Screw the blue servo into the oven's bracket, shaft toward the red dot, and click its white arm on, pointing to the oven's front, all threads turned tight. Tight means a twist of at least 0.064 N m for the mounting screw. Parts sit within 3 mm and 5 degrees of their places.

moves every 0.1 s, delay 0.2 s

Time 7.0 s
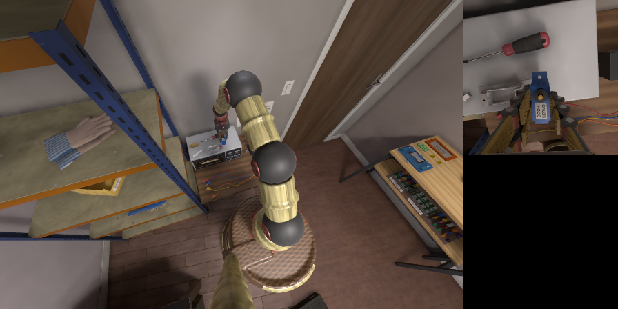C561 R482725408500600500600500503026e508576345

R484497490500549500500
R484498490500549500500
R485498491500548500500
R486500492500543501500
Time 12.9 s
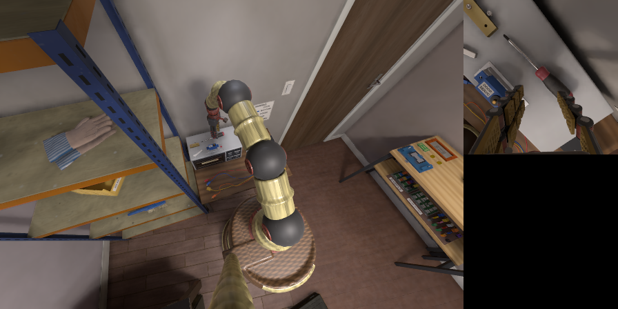C561 R472726423501600500513500599054e504588351

R504506509501468500500
R503511504501482500500
R502510500500492500500
hold
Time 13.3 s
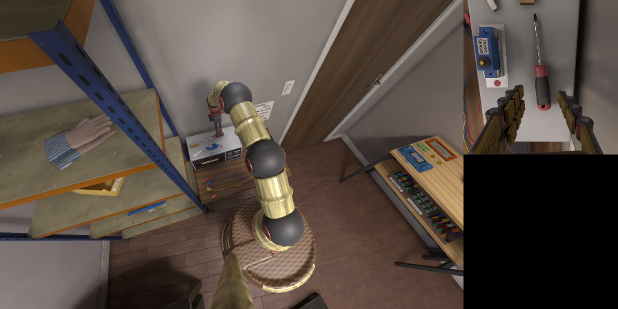C561 R473729428500600500458500591054e504592353

R501499500
hold
hold
R501506499501503501500
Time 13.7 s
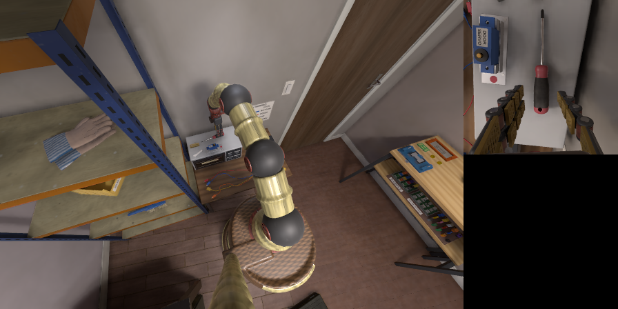C561 R474731428501600500454500589054e504593354

R500514500501506501500
R500521499
R500521500500502500468
R501517498500500500500
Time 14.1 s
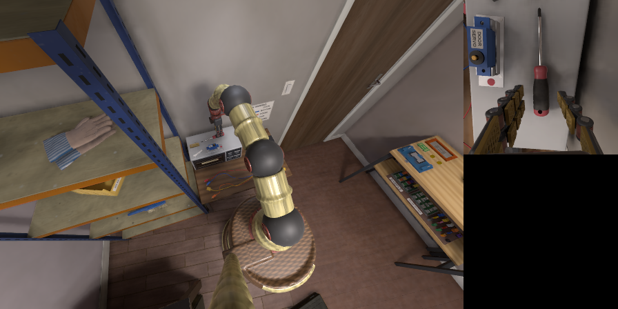C561 R473735429500600501459499591054e504597355

R501510499
hold
hold
hold
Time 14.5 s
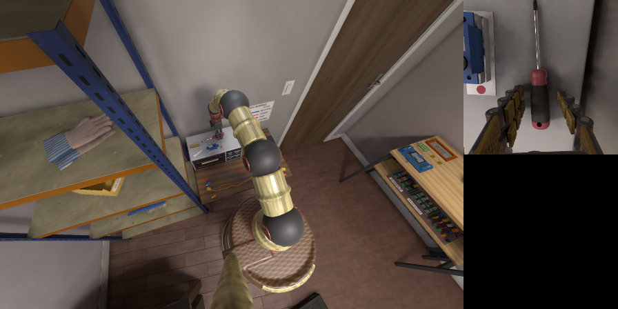C561 R473743428500600500459500591052e503601356

hold
hold
hold
R501490500
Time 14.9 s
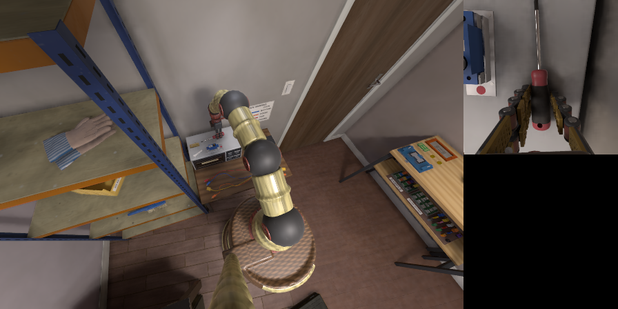C561 R473742429500600501459500591030e503601356

R502479499
R503461497500503501500
R507453493500509500500
R514461486500523500500
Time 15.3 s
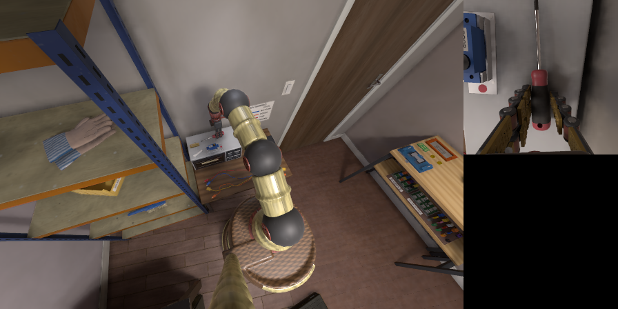C561 R473737428500600501460499592030e504595353

R521480478499536500500
R524494475499542500500
R524497475499543500500
R524498474499543500500
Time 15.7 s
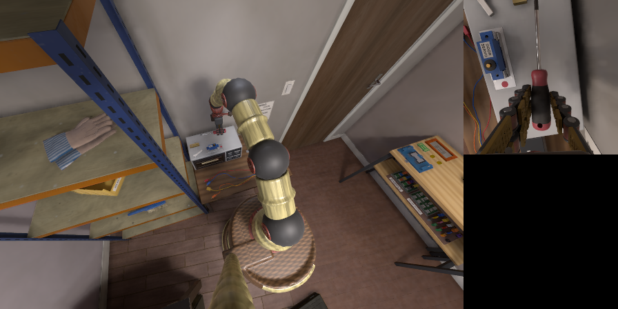C561 R479725422500600501497499600030e509582349

R524499474500543500500
R525499474500544500500
R525499474500544500500
R524501474499542500500
